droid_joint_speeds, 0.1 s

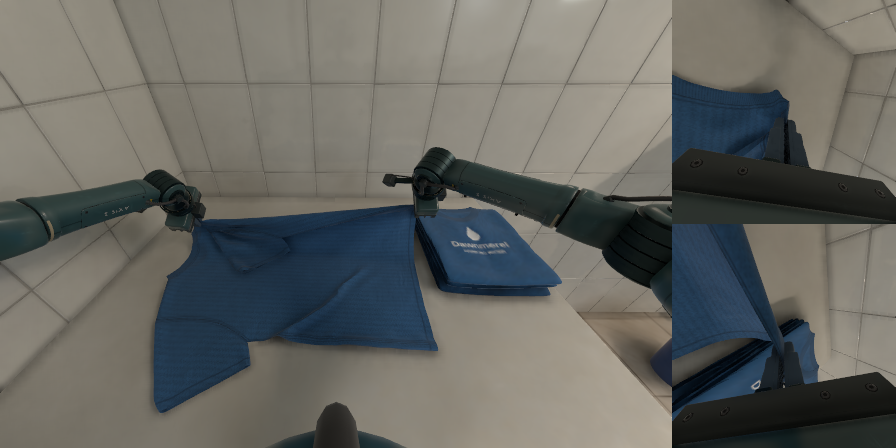R joints 87 33 -88 75 -126 71 -36, 677 -225 950, 58 -17 -80, 80 -3 60, 4. L joints 90 44 -106 61 -109 50 -60, 688 408 894, 55 20 -81, 83 -4 55, 3. Torso joints 358. Base. Head 0 36. Camera 117 0 1302, 81 0 -59, 0 -100 0

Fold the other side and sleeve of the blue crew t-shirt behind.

[-0.09, -0.01, -0.03, -0.05, -0.09, -0.16, 0.01, 0.98, -0.13, -0.21, 0.05, -0.40, 0.18, -0.05, -0.25, 0.99, 0.000, 0.000, 0.000, 0.00, 0.00, 0.00]
